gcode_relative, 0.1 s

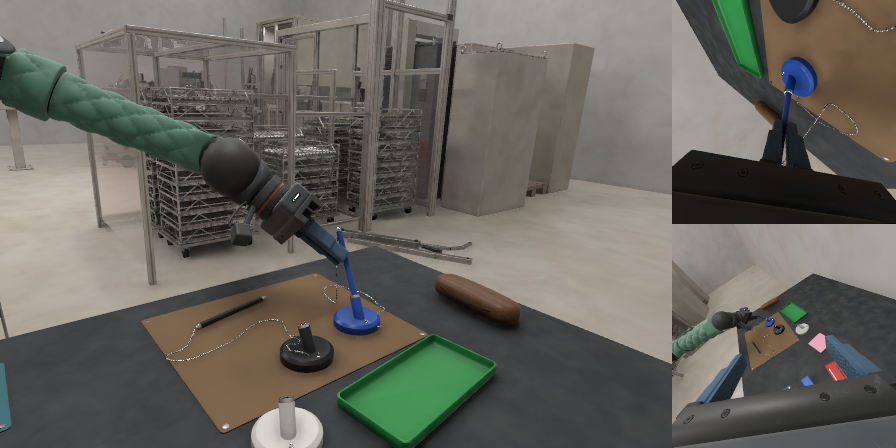R 675 -363 311, 67 62 -42, 59 -78 -20, 110. L 924 115 100, 77 16 -62, -57 61 -55, 7. Camera 1083 -494 333, -25 93 -28, 96 27 4

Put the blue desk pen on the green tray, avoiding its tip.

T1 G91 G1 X0.6 Y0.1 Z-0.3
T2 G91 G1 X-3.0 Y3.9 Z7.4 A0.0 B0.0 C0.0 S0.0
